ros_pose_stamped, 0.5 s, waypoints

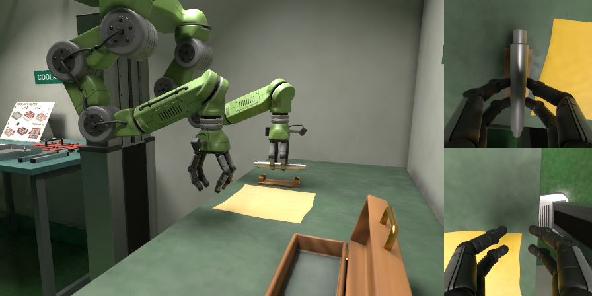R 282 -154 76, 0 0 -100, -100 9 0, 34, tips 18 -25 146, 18 25 146, -18 25 146, -18 -25 146. L 411 163 68, 0 0 -100, 0 -100 0, 17, tips 18 17 145, 18 -17 145, -18 -17 145, -18 17 145. Base. Camera 566 -895 311, -32 93 -17, 95 33 0
right_pose: {position: {x: 0.2818, y: -0.1541, z: 0.0756}, orientation: {x: -0.673, y: 0.740, z: 0.000, w: 0.001}}
right_gripper: {position: 0.0338}
right_thumb: {thumb_x: 0.0184, thumb_y: -0.0249, thumb_z: 0.1462}
right_index: {index_x: 0.0184, index_y: 0.0249, index_z: 0.1464}
right_middle: {middle_x: -0.0184, middle_y: 0.0249, middle_z: 0.1464}
right_ring: {ring_x: -0.0184, ring_y: -0.0249, ring_z: 0.1464}
left_pose: {position: {x: 0.4113, y: 0.1633, z: 0.0676}, orientation: {x: 1.000, y: 0.002, z: 0.001, w: 0.001}}
left_gripper: {position: 0.0173}
left_thumb: {thumb_x: 0.0184, thumb_y: 0.0167, thumb_z: 0.1451}
left_index: {index_x: 0.0184, index_y: -0.0165, index_z: 0.1453}
left_middle: {middle_x: -0.0184, middle_y: -0.0167, middle_z: 0.1449}
left_ring: {ring_x: -0.0184, ring_y: 0.0167, ring_z: 0.1453}
base: {forward: 0.0000, left: 0.0000, turn_left: 0.000}

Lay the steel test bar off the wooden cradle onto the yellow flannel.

right_pose: {position: {x: 0.2817, y: -0.1542, z: 0.0756}, orientation: {x: -0.673, y: 0.740, z: -0.001, w: 0.002}}
right_gripper: {position: 0.0339}
right_thumb: {thumb_x: 0.0184, thumb_y: -0.0243, thumb_z: 0.1456}
right_index: {index_x: 0.0184, index_y: 0.0252, index_z: 0.1465}
right_middle: {middle_x: -0.0184, middle_y: 0.0253, middle_z: 0.1465}
right_ring: {ring_x: -0.0184, ring_y: -0.0252, ring_z: 0.1465}
left_pose: {position: {x: 0.4047, y: 0.1271, z: 0.0832}, orientation: {x: 0.988, y: 0.154, z: 0.001, w: 0.000}}
left_gripper: {position: 0.0023}
left_thumb: {thumb_x: 0.0184, thumb_y: -0.0057, thumb_z: 0.1344}
left_index: {index_x: 0.0184, index_y: 0.0159, index_z: 0.1277}
left_middle: {middle_x: -0.0184, middle_y: 0.0143, middle_z: 0.1288}
left_ring: {ring_x: -0.0184, ring_y: -0.0158, ring_z: 0.1277}
